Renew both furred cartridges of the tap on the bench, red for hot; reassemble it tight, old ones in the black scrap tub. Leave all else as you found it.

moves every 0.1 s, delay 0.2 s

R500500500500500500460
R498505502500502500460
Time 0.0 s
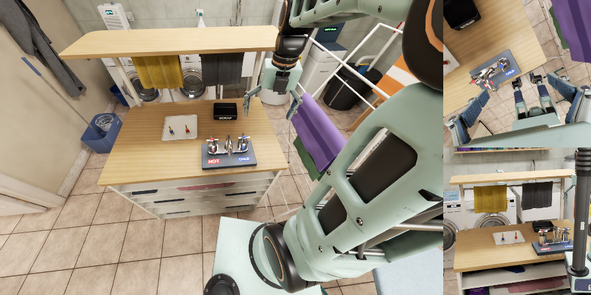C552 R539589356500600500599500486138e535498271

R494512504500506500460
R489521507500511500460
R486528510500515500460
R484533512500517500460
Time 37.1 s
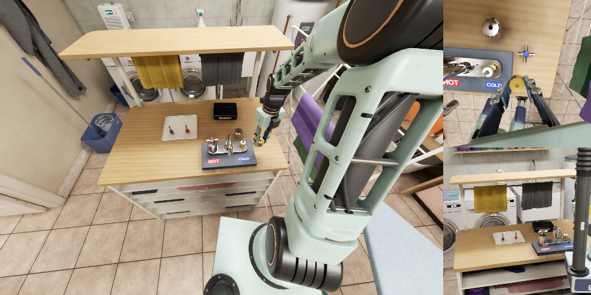C552 R545633364500600500594500534034e543506297

R517517497500552500500
R516518497500552500500
R512523498500536500500
R507529499500516499500
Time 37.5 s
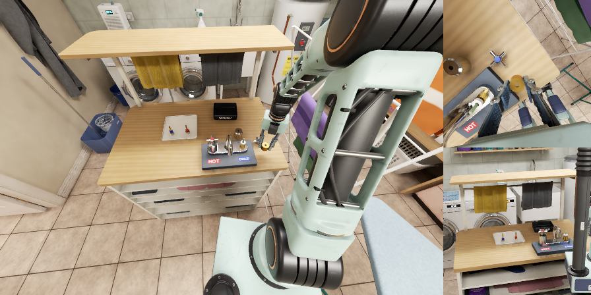C552 R553641363500600500591500458034e542509301

R503526500500504499500
R500519500
R500510499
hold
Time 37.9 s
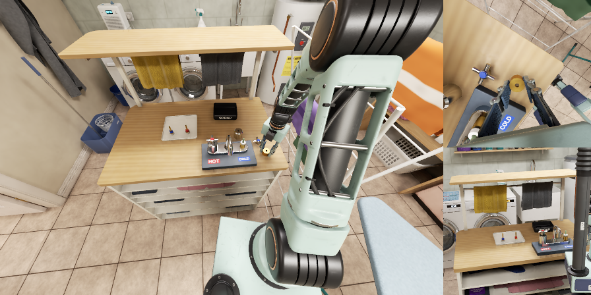C553 R555652363500600499578499437034e542513308

R500501500
hold
R500500500
hold
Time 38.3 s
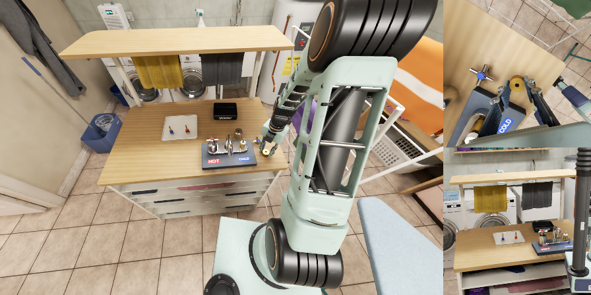C552 R555653363500600500578500437034e542514310

hold
hold
R500500500500500500515
hold
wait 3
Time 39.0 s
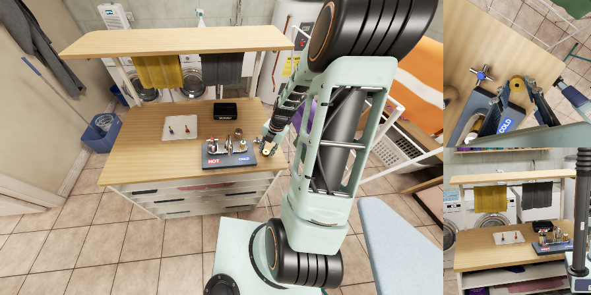C552 R555653362500600500578500437042e542514310

hold
R500491500
R500479500
R499467500
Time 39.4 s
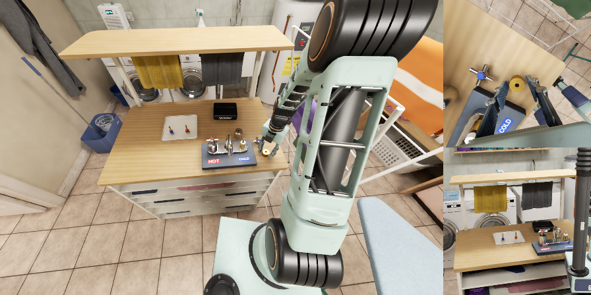C552 R555653362500600500578500437050e542514310

R497460501500500500490
R490458502
R480462502
R467472505
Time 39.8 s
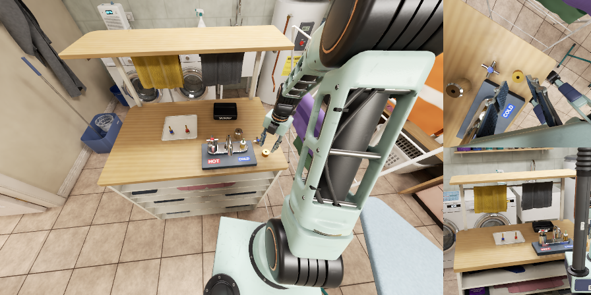C552 R554638363500600500578500437047e540509302

R457481507
R453486507
R454487507
R464490505
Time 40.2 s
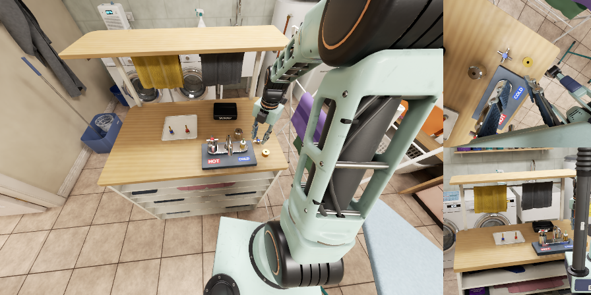C552 R539626365500600500578500437040e535505294

R475494504500500501500
R487497502
hold
hold
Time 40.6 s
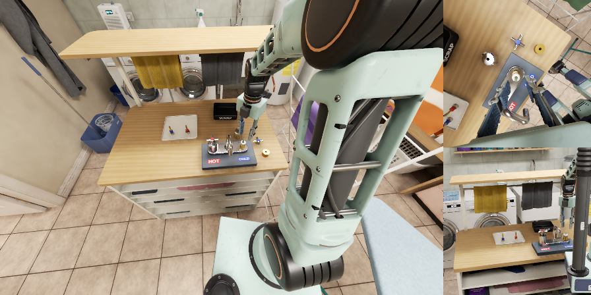C552 R526623367501600500578499437040e531505293

hold
R500507500
R500515500
R500522501
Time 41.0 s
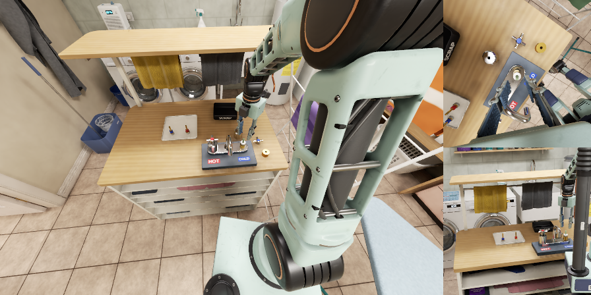C552 R525623367500600500578500438040e531505294

R500524500
R500523500
R500518500
R500509500
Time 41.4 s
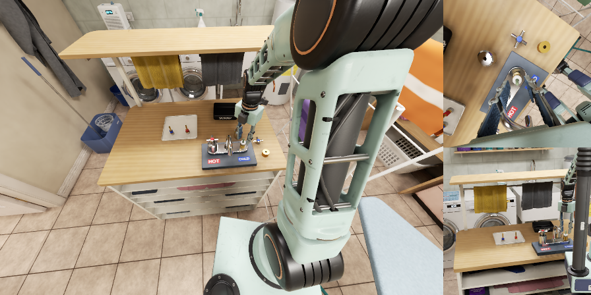C552 R525632367500600500578500437040e530507298

hold
R500500500
R500500500500500500482
hold
